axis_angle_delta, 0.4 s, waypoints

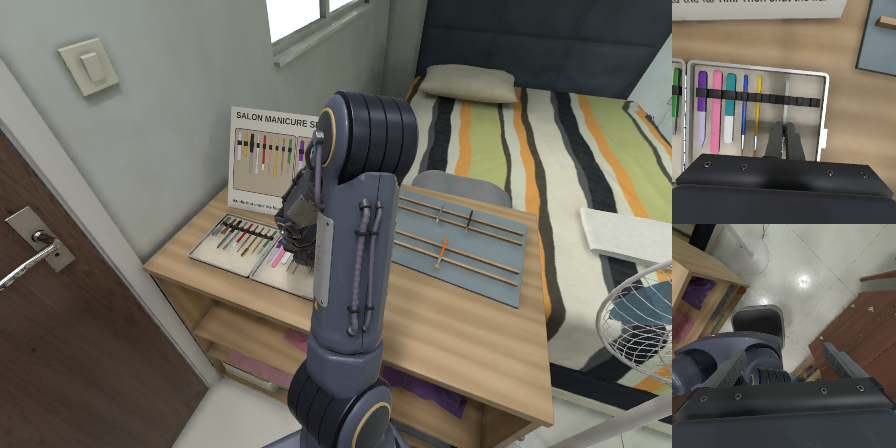R 240 -259 322, 0 0 -100, 0 -100 0, 110. L 148 571 21, 18 19 -96, 72 -70 0, 5. Base. Head 67 44. Camera 2 77 660, 28 66 -70, 92 -39 0

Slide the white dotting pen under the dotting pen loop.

right position: 0.0 0.0 0.0; rotation: 0.30 0.95 -0.01 0.1
left position: 0.3 0.3 0.0; rotation: -0.14 -0.99 -0.04 0.1; gripper: 1.5
